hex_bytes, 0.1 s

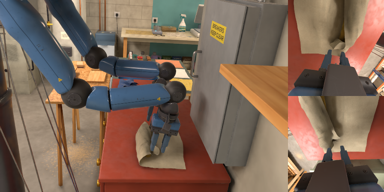R 85 547 795, -17 98 -1, 98 17 6, 29. L 74 545 1012, -18 98 -1, -98 -18 -5, 29. Base. Camera 1530, 2 40 92, 100 -6 0

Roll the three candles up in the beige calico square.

81A7CE7BF7927F180398480B8227C18757F47FC981800800800
